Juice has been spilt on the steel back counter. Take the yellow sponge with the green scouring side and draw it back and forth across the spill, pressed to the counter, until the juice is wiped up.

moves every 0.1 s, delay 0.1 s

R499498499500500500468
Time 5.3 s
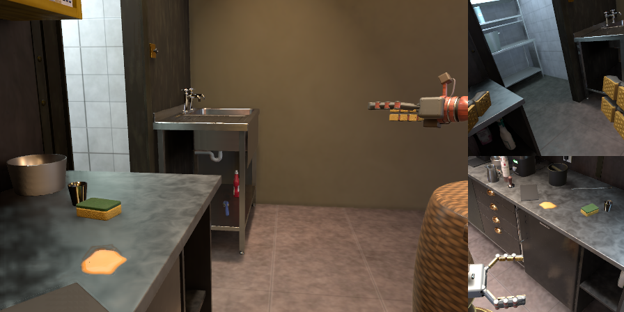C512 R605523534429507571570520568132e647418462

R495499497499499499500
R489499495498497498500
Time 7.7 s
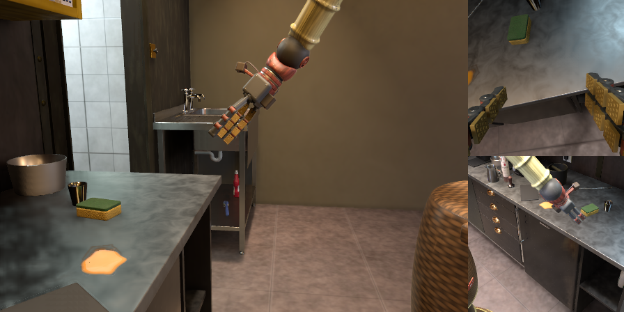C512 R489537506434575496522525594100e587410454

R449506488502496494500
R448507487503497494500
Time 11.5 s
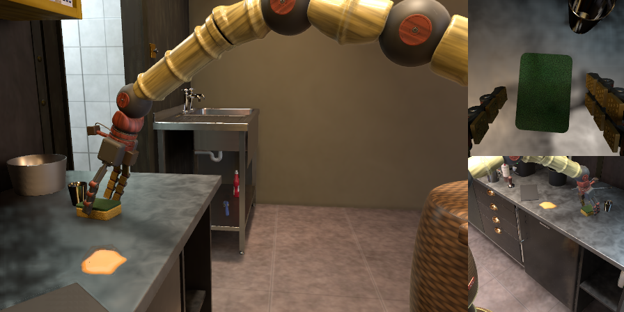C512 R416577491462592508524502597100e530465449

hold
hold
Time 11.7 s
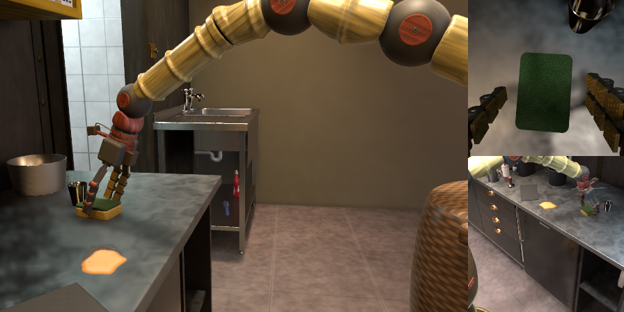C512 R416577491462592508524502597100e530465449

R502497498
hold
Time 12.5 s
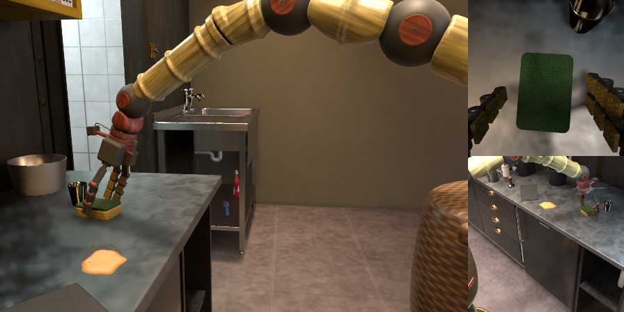C512 R416577491462592508524502597098e530465449

R502497499500500500460
R501497499500500501460
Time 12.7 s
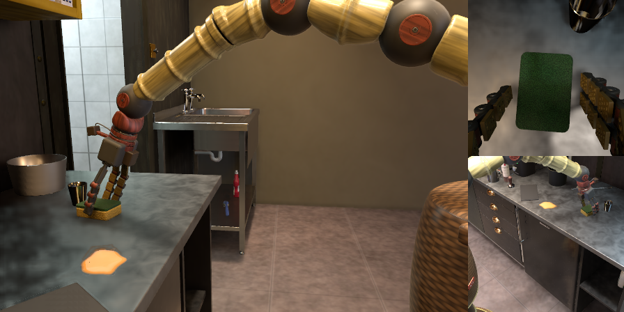C512 R416577491462592508524502597084e530465449

R501498499500500501466
R502498499500500500500
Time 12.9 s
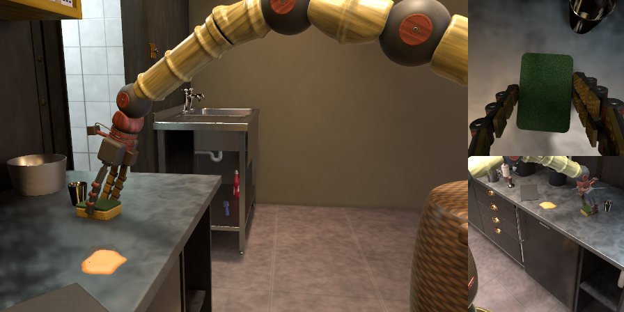C512 R416577491461592508524502597066e530465449

hold
hold
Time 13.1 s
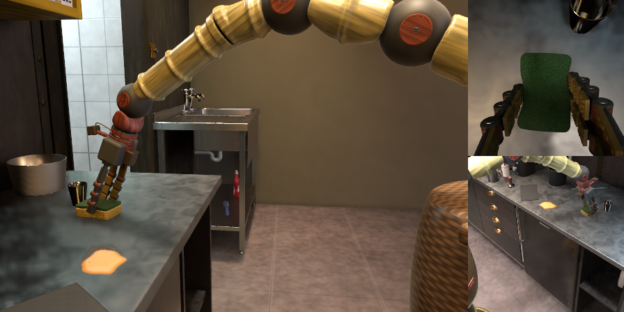C512 R416577491462592508524502597053e530465449

R502499499500500500493
hold
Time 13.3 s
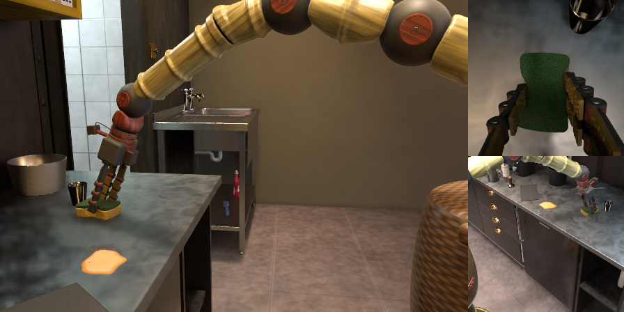C512 R416577491462592508524502597046e530465449

R502499499
R503494497500499500500
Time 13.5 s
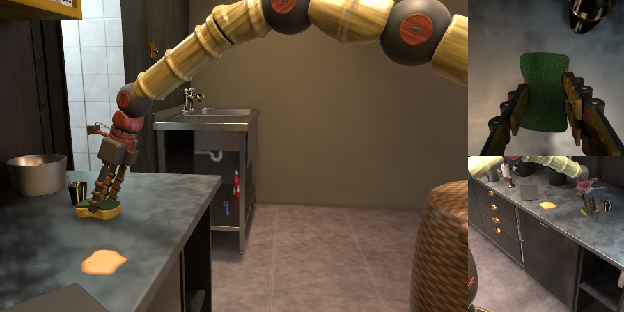C512 R416577491462592508524502597044e530465449

R505487492500497500500
R510481480500496500500
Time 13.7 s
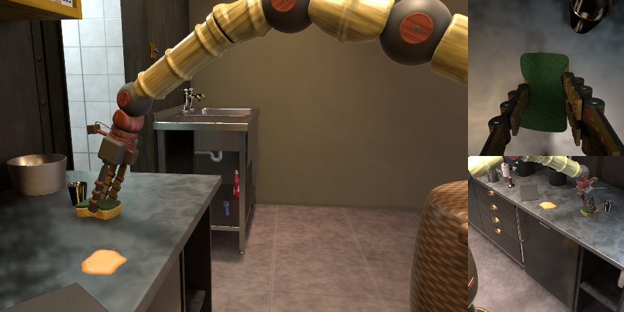C512 R416576490462592507523502597044e530464449

R515480468500494500500
R519483459500493500500
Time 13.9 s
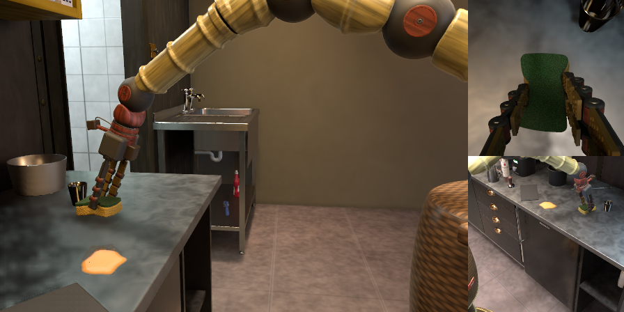C512 R418572485461592506520502598044e532459447

R521490457500493500500
R521496456500493500500
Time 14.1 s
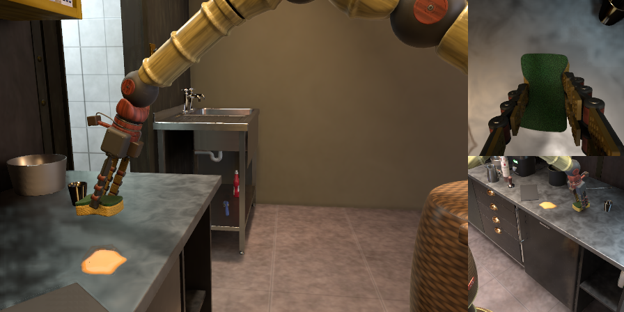C512 R422569476461592504515502599044e534452443

R521501456499492499500
R520506457499492499500
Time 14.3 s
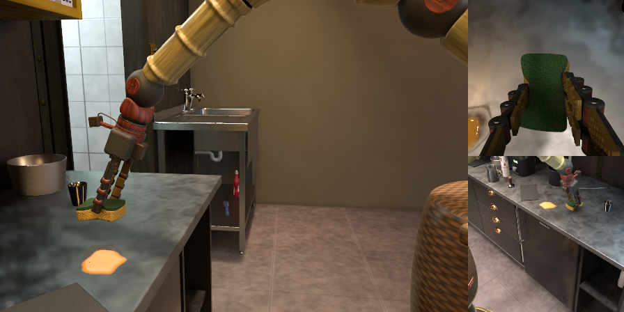C512 R426569467460592502509501600044e536446439

R519510461499493499500
R516514468500494500500
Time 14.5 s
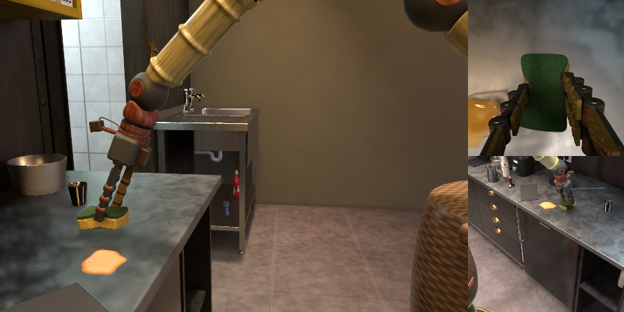C512 R430571458461592500504502600044e537443435

R511515478500496500500
R507513487
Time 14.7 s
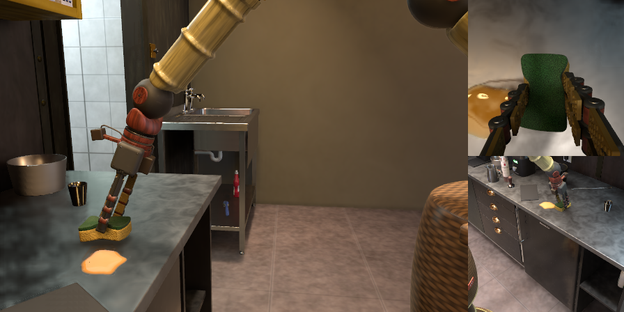C512 R433574451461592499500501600044e538441433

R503509495499499500500
hold
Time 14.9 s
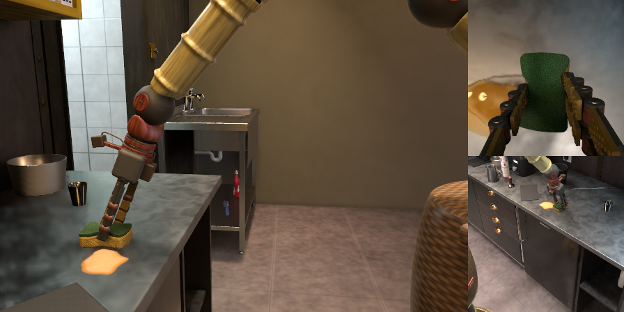C512 R433577449461592498499502600044e537442431

hold
R502502499
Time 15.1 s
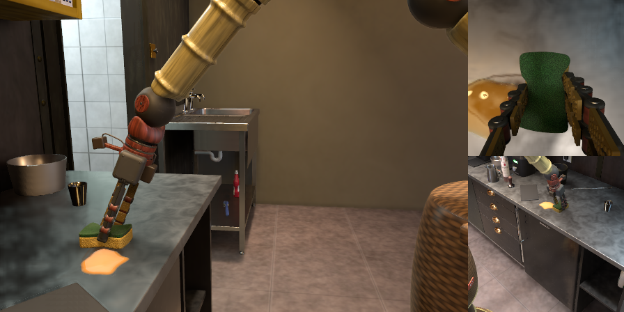C512 R433577449460592497498502600044e537443432

hold
R502502497
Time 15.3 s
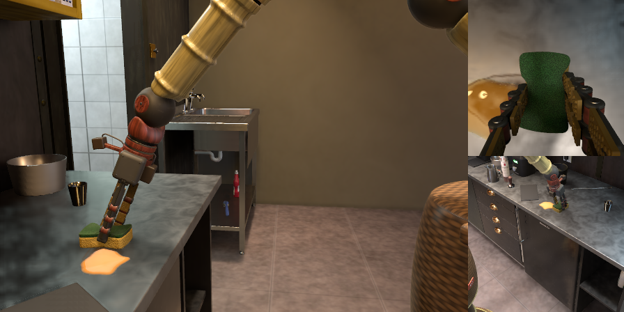C512 R433578449461592497498502600044e537443432

R503501489
R504501477
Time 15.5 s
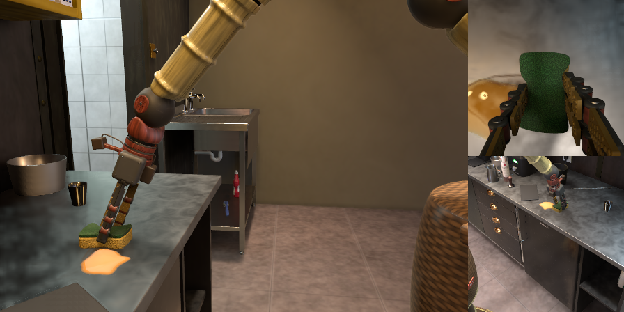C512 R433578449461592497498502600044e536443431

R505501462
R506501451
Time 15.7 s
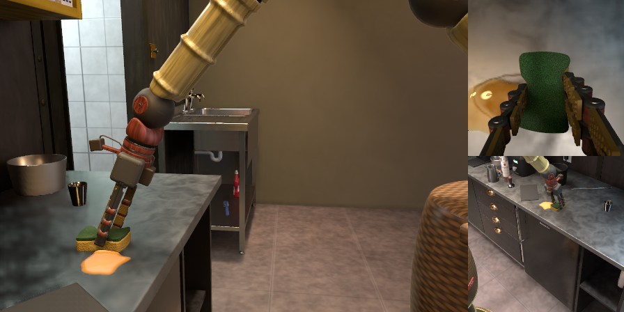C512 R434578443460592497498502600044e536442429

R507501447
R507501448
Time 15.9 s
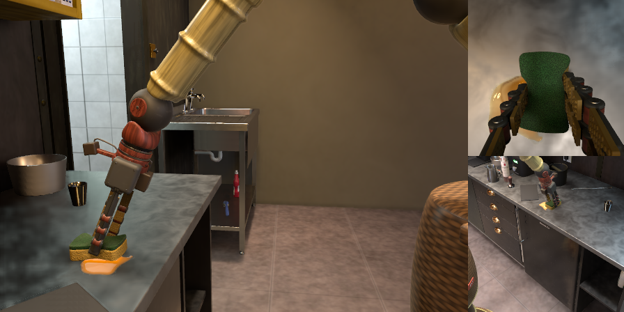C512 R434578432460592498498502600044e536441424

R505501458
R504501471
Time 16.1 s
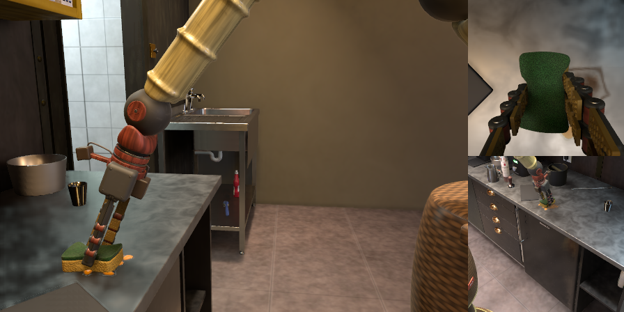C512 R435578422460592498498502600044e537439418

R503501494
R503501514
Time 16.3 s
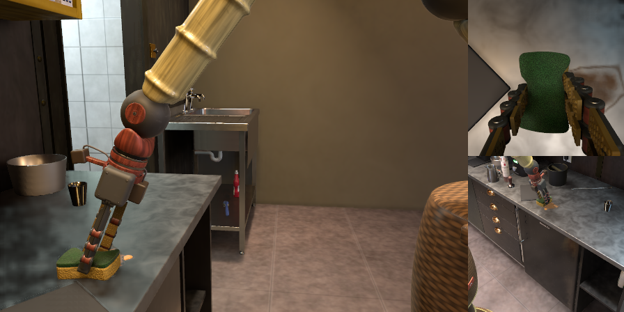C512 R435578417461592498498502600044e537439414

R503501533
R503501544
